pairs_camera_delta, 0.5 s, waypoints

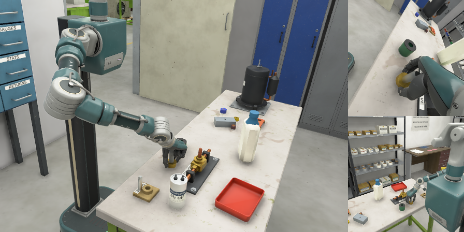R -11 182 1142, -7 89 45, 61 -32 73, 41, tips 15 19 125, 24 75 126, 6 74 126, -10 43 56, -22 42 51. Base. Camera 1525, 7 -89 -44

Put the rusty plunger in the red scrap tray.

position x=+6 y=-71 z=-35 rotation rx=-1.4 ry=+17.4 rz=+8.7 grip=+15 thumb thumb_x=+0 thumb_y=-8 thumb_z=+0 index index_x=+0 index_y=+7 index_z=+0 middle middle_x=+0 middle_y=+8 middle_z=+0 ring ring_x=+0 ring_y=-2 ring_z=+9 little little_x=+1 little_y=-2 little_z=+6 | base forward=+0 left=+0 turn_left=+0.0
